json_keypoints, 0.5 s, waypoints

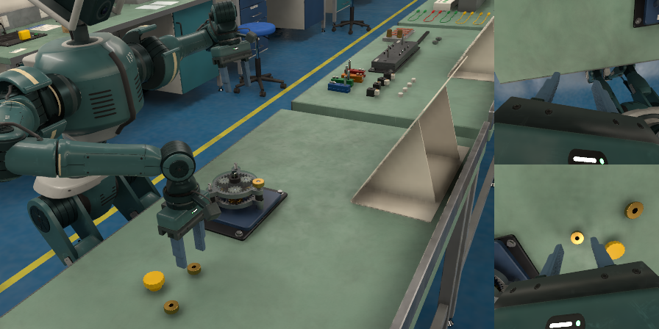R 506 -244 47, 1 0 -100, 0 -100 0, 52. L 272 326 186, 19 -8 -98, -36 -93 0, 61. Base. Camera 1059 -863 669, -48 74 -46, 85 52 -6
{"right": {"points": [505.3, -243.8, 167.4, 506.1, -207.6, 47.5, 506.1, -279.4, 47.3]}, "left": {"points": [248.8, 335.7, 303.8, 257.2, 288.3, 186.6, 286.3, 364.3, 186.2]}, "base": [0.0, 0.0, 0.000]}

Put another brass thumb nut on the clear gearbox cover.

{"right": {"points": [508.9, -246.0, 155.7, 510.0, -212.8, 35.8, 510.0, -278.6, 35.6]}, "left": {"points": [249.0, 335.8, 303.6, 257.4, 288.5, 186.4, 286.4, 364.4, 186.0]}, "base": [0.1, 0.0, 0.000]}
